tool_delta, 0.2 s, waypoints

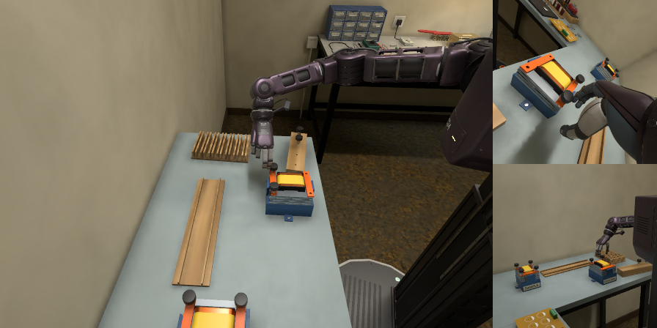R 62 541 643, -1 100 0, 4 0 -100, 44, tips 13 12 105, 19 71 105, 5 66 106, -8 34 55, -18 33 50. Base. Camera 662, 0 66 75, 100 -1 0

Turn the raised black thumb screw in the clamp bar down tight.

R516489501500500500496t500500500i500492500m500500500r500500500l500500499 B500500500
